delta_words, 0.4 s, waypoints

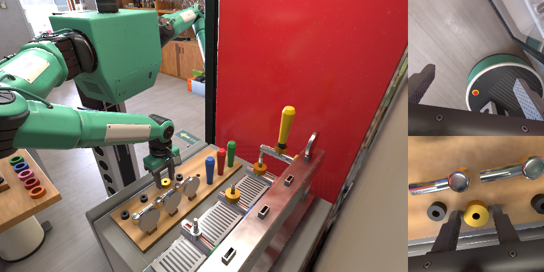R -135 545 558, 0 100 0, -67 0 -74, 44. L 54 599 1249, 0 100 -1, 2 -1 -100, 110. Base. Camera 1431, 0 55 84, 100 1 0

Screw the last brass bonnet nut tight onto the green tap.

R down 5 cw 1 L right 0 cw 1 B501499500
